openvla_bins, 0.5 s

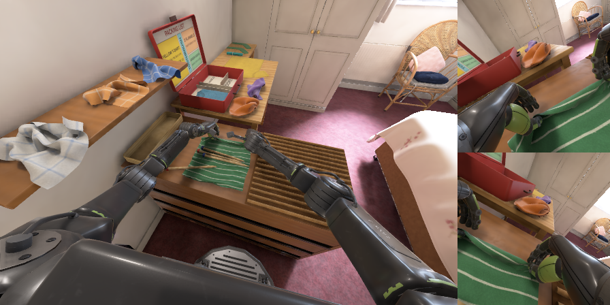R 91 -49 812, -13 41 90, 30 -85 43, 0, tips 15 45 122, 22 56 125, 4 54 124, -13 52 122, -28 53 110. L -73 -93 853, 28 47 84, -30 87 -39, 15, tips 15 -32 124, 21 -62 126, 4 -62 125, -13 -62 122, -28 -65 109. Base. Head 12 50. Camera 1313, 0 -64 -77

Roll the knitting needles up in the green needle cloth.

128 128 128 128 128 128 0 128 128 128 128 128 128 128 128 128 128 128 128 128 128 128 127 128 126 128 128 128 53 128 130 128 128 127 128 128 126 128 128 126 128 128 126 128 128 128 128 128 128
